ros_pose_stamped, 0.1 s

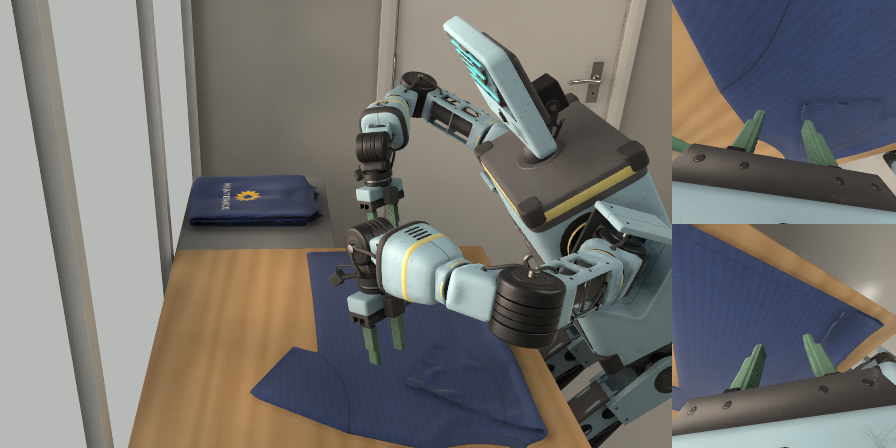R 405 -190 92, -16 19 -97, -79 -61 1, 53. L 476 270 95, -17 19 -97, -79 -62 1, 53. Base. Camera 693 1301 874, -10 -89 -45, -99 10 3
right_pose: {position: {x: 0.4045, y: -0.1898, z: 0.0921}, orientation: {x: -0.889, y: 0.439, z: 0.116, w: 0.050}}
right_gripper: {position: 0.0533}
left_pose: {position: {x: 0.4762, y: 0.2701, z: 0.0953}, orientation: {x: -0.891, y: 0.435, z: 0.118, w: 0.051}}
left_gripper: {position: 0.0526}
base: {forward: 0.0000, left: 0.0000, turn_left: 0.000}

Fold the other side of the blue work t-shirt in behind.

right_pose: {position: {x: 0.4350, y: -0.2015, z: 0.0893}, orientation: {x: -0.862, y: 0.496, z: 0.094, w: 0.043}}
right_gripper: {position: 0.0513}
left_pose: {position: {x: 0.5208, y: 0.2671, z: 0.0913}, orientation: {x: -0.863, y: 0.493, z: 0.096, w: 0.044}}
left_gripper: {position: 0.0506}
base: {forward: 0.0002, left: 0.0000, turn_left: 0.000}
